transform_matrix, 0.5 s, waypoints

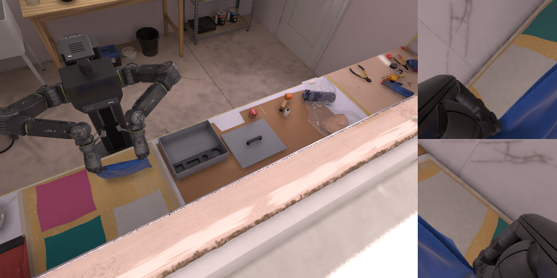R 558 -91 199, 2 3 -100, 100 -8 1, 0, tips 11 35 103, 18 42 105, 4 43 106, -11 38 102, -23 40 91. L 568 86 197, 1 -4 -100, -99 16 -2, 0, tips 13 -42 103, 18 -40 105, 3 -40 104, -11 -38 102, -24 -40 92. Base. Camera 1215 41 1248, -47 31 -83, 46 89 7
right matrix: 0.075 0.997 0.015 0.558 0.997 -0.075 0.032 -0.091 0.033 0.013 -0.999 0.199; gripper: 0.000; thumb: 0.011 0.035 0.103; index: 0.018 0.042 0.105; middle: 0.004 0.043 0.106; ring: -0.011 0.038 0.102; little: -0.023 0.040 0.091
left matrix: -0.165 -0.986 0.008 0.568 -0.985 0.165 -0.042 0.086 0.040 -0.015 -0.999 0.197; gripper: 0.000; thumb: 0.013 -0.042 0.103; index: 0.018 -0.040 0.105; middle: 0.003 -0.040 0.104; ring: -0.011 -0.038 0.102; little: -0.024 -0.040 0.092
base: 0.000 0.000 0.000

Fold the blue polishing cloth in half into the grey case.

right matrix: -0.003 1.000 0.008 0.562 0.999 0.003 0.033 -0.088 0.033 0.008 -0.999 0.266; thumb: 0.019 0.072 0.078; index: 0.015 0.019 0.092; middle: 0.004 0.030 0.098
left matrix: -0.093 -0.996 0.002 0.564 -0.995 0.093 -0.037 0.089 0.037 -0.006 -0.999 0.266; thumb: 0.019 -0.074 0.078; index: 0.015 -0.018 0.093; middle: 0.004 -0.029 0.098; little: -0.023 -0.040 0.092
